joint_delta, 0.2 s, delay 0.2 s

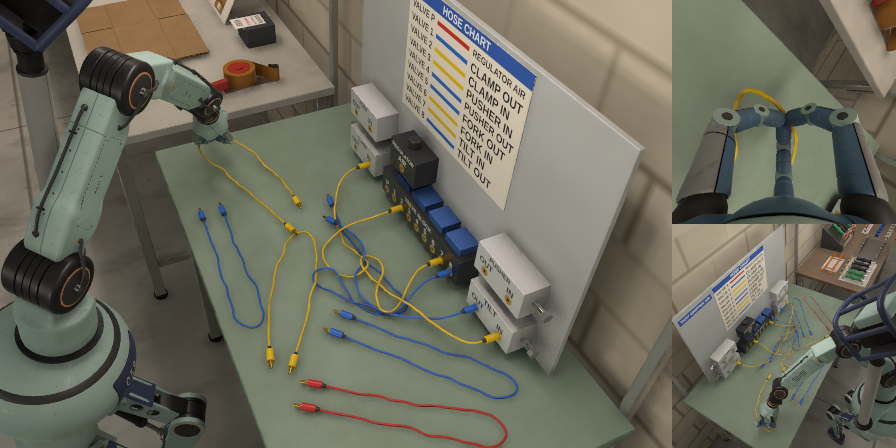R joints -66 33 96 20 21 15, 179 614 68, -5 52 -85, 85 47 24, 1, tips 0 -8 134, 8 5 134, -8 4 133. Torso joints 220. Base. Camera 485 -798 1105, 1 72 -70, 100 -2 0

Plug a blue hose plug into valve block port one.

R465565468455469569499t500504497i494496495m505498497
